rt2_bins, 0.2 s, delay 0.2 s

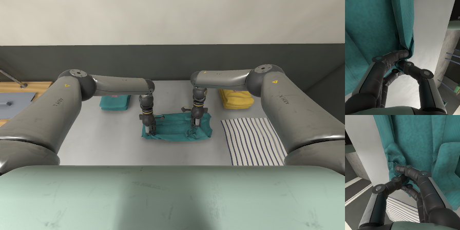R 454 -148 860, -47 0 -88, 88 -4 -47, 0, tips 0 2 140, 23 -6 142, 0 15 149, -23 -5 141. L 412 141 844, -50 0 -87, -86 13 50, 0, tips 0 -1 140, 23 3 142, 0 -15 149, -23 4 142. Base. Head 0 60. Camera 123 0 1586, 49 0 -87, 0 -100 0

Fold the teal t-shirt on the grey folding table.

0 134 124 126 128 126 128 255 128 128 128 128 128 128 128 128 128 128 128 128 130 129 127 128 128 128 254 128 128 128 128 128 128 128 128 128 128 128 128 128 128 128 128 128
